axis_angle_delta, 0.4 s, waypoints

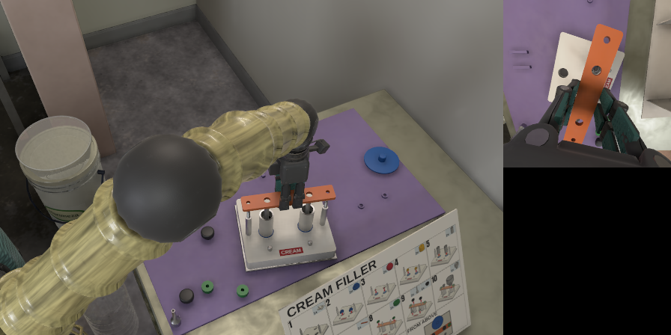R 647 -408 181, 0 0 -100, -70 -72 0, 36. Base. Camera 27 -761 1132, 51 38 -77, 59 -81 0

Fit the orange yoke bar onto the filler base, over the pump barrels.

position: -0.1 -0.1 -0.2; rotation: -0.70 0.16 0.70 0.2; gripper: 2.7
base: 0.0 0.0 0.0
